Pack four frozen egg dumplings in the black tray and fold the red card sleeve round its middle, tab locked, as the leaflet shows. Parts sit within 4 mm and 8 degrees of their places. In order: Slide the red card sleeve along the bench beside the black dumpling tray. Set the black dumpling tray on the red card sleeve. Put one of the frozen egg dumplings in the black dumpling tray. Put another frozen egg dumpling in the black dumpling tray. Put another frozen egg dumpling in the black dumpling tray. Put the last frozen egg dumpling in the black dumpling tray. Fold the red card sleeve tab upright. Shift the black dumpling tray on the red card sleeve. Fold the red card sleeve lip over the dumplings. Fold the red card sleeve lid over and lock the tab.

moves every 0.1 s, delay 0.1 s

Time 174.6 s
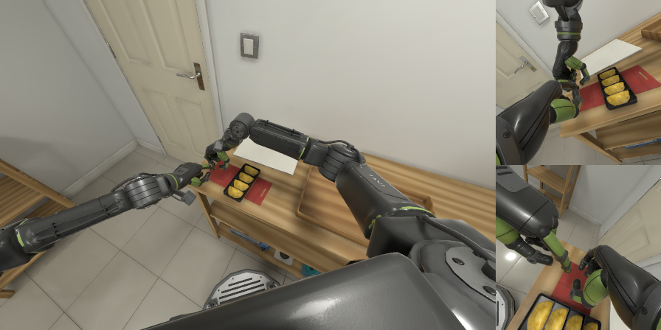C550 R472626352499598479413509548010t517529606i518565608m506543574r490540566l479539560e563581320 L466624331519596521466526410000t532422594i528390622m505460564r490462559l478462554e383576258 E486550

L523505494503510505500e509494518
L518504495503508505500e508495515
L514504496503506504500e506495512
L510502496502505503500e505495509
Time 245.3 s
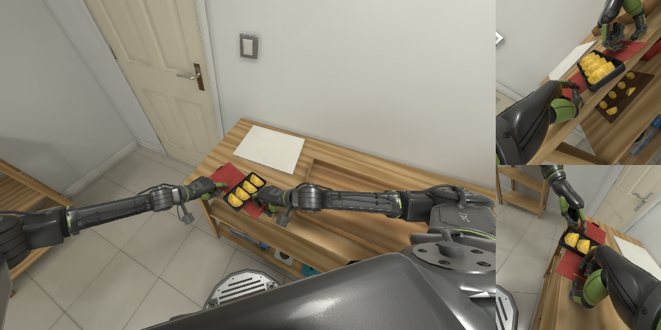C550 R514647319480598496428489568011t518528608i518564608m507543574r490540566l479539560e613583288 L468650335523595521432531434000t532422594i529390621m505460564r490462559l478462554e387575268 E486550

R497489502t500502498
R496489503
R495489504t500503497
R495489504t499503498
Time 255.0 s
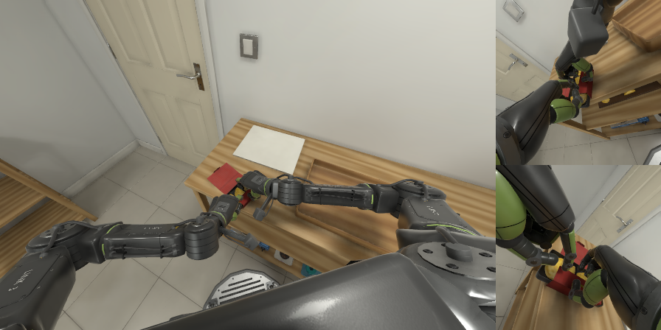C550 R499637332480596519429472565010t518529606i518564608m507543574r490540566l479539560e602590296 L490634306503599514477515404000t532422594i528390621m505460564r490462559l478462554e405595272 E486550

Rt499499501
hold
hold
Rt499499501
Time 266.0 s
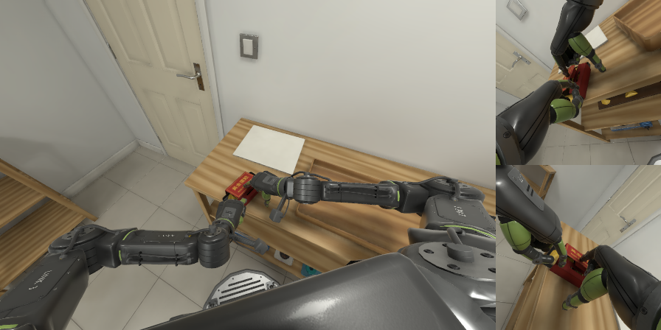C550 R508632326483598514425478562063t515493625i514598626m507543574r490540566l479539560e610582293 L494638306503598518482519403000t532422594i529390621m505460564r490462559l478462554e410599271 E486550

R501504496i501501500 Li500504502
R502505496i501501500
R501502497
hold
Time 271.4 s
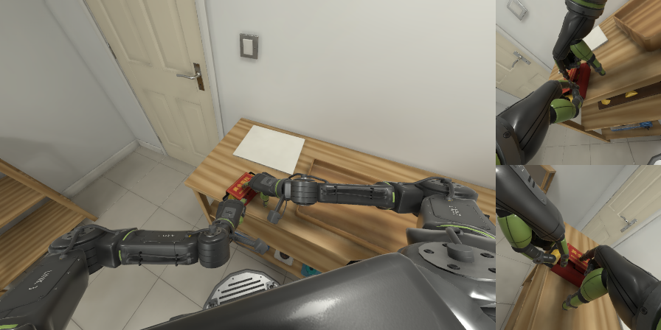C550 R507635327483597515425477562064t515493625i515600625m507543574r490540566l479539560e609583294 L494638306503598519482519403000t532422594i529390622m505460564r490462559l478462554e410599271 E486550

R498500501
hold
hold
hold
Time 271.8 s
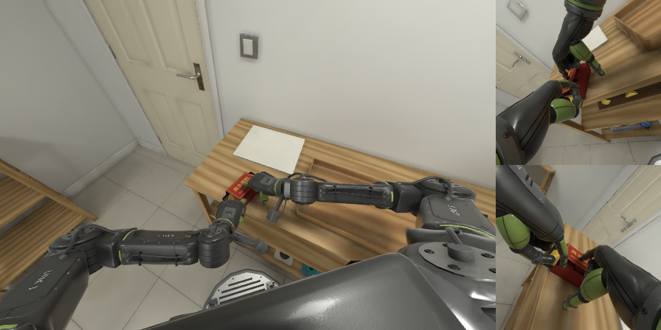C550 R507635327483597515425477562064t515493625i515600625m507543574r490540566l479539560e609583294 L494638306503598519482519403000t532422594i529390622m505460564r490462559l478462554e410599271 E486550

L500502498
R499500499i499500500 Li500503501
L500502498
L500502498
Li500504501
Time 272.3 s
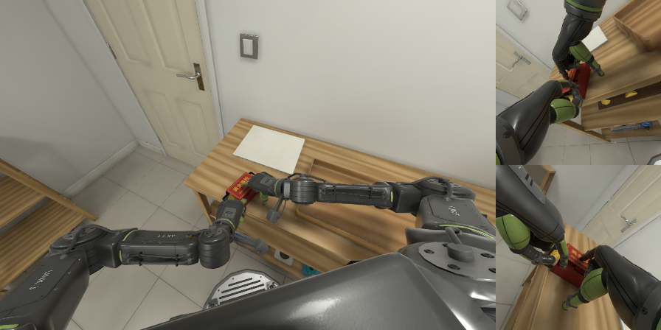C550 R507635327483597515425477562064t515493625i515600625m507543574r490540566l479539560e609583294 L494638306503598519482519403000t532422594i529390621m505460564r490462559l478462554e410599271 E486550

hold
hold
hold
Ri501500500
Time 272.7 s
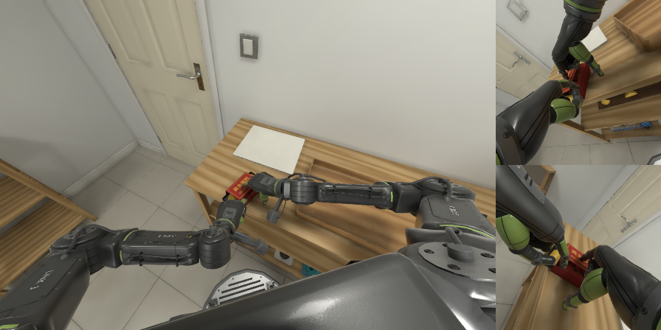C550 R507635327483597515425477562064t515493625i514600625m507543574r490540566l479539560e609583294 L494638306503598519482519403000t532422594i529390621m505460564r490462559l478462554e410599271 E486550

hold
R500500500
R500501500
R499502499
R499502499 Li499504501
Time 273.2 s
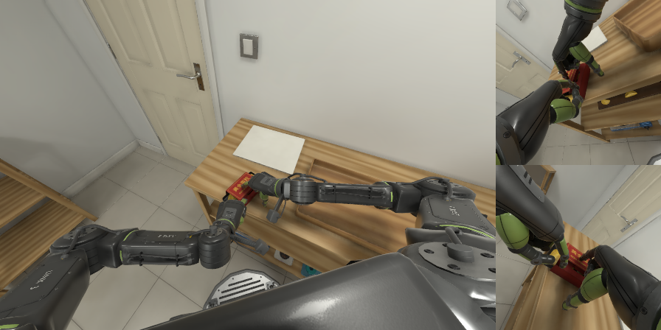C550 R507636328483597515425477562064t515493625i515600625m507543574r490540566l479539560e609584294 L494638306503598519482519403000t532422594i529390621m505460564r490462559l478462554e410599271 E486550

R499502499
R500502499
R500502499
R499502499 Li499505502
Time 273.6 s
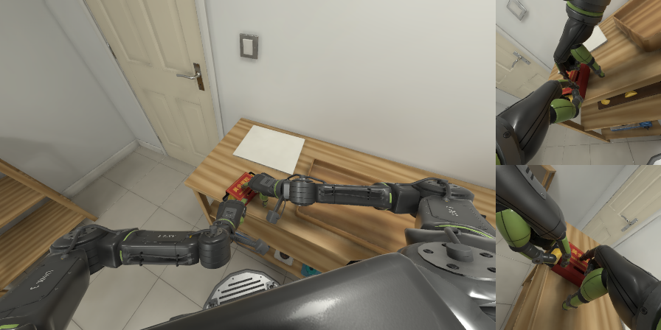C550 R507637328483597515425477562064t515493625i516601625m507543574r490540566l479539560e609584293 L494638306503598518482519403000t532422594i529390621m505460564r490462559l478462554e410599271 E486550

Ri499500500
R499501499
hold
Ri500499500
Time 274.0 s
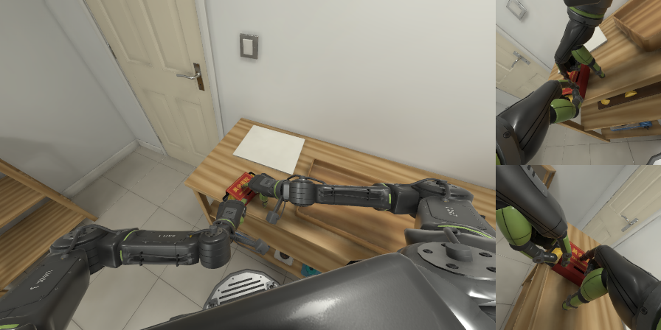C550 R507637328482597515425477562064t515493625i515601625m507543574r490540566l479539560e608584293 L494638306503598518482519403000t532422594i529390621m505460564r490462559l478462554e410599271 E486550

Li500504502
R500496499 L499498498
R500486499 L499488498
R499475499 L499477498
R499466499 L500467499i500499500e503488513
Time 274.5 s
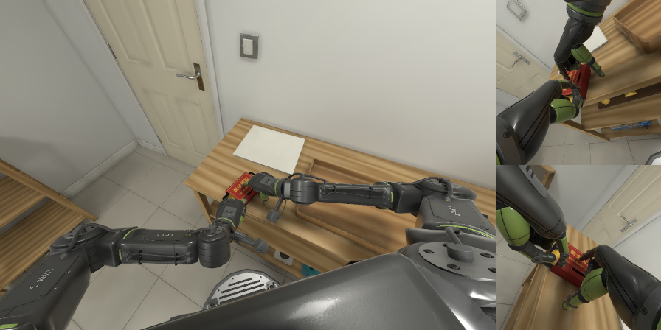C550 R507632327483597515425477562064t515493625i515600625m507543574r490540566l479539560e609582294 L494634305503598518482518403000t532422594i529394623m505460564r490462559l478462554e410598272 E486550

R499462498 L500462499i500497499e505486516
R499459498 L500458499i500496498e506485516
R499462498 L500461499e507486515
R499470499 L500471499
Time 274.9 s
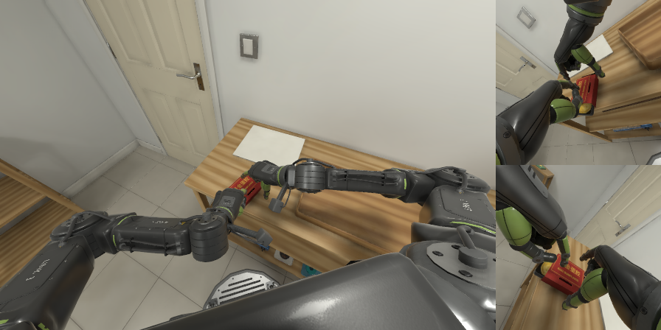C550 R507616327483597515425477562064t515493625i515600625m507543574r490540566l479539560e610575297 L494617306503598517482518403000t532422594i529391621m505460564r490462559l478462554e413592279 E486550

R499482499 L499482498
R499491499
L500497499
hold
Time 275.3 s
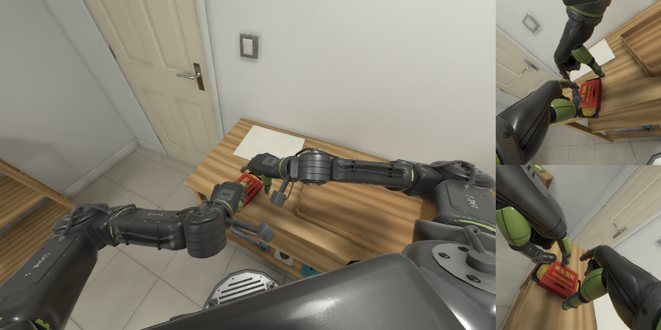C550 R507611327483597515425477562064t515493625i515600625m507543574r490540566l479539560e610573298 L494613305503598517482517403000t532422594i529390621m505460564r490462559l478462554e414591281 E486550

hold
hold
hold
hold
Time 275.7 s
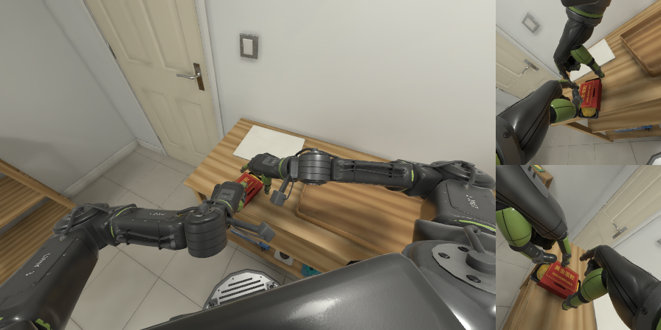C550 R507611327483597515425477562064t515493625i515600625m507543574r490540566l479539560e610573298 L494613305503598517482517403000t532422594i529390621m505460564r490462559l478462554e414590281 E486550

hold
hold
hold
hold
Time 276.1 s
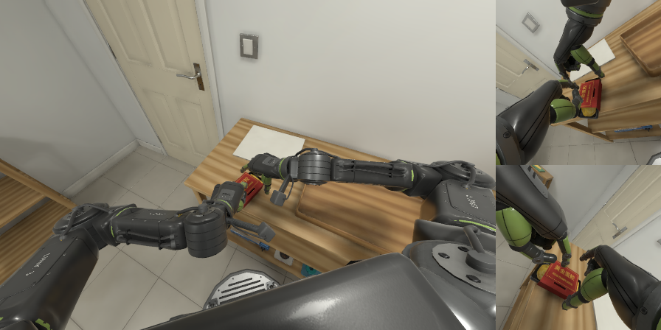C550 R507611327483597515425477562064t515493625i515600625m507543574r490540566l479539560e610573298 L494613305503598517482517403000t532422594i529390621m505460564r490462559l478462554e414591281 E486550

done
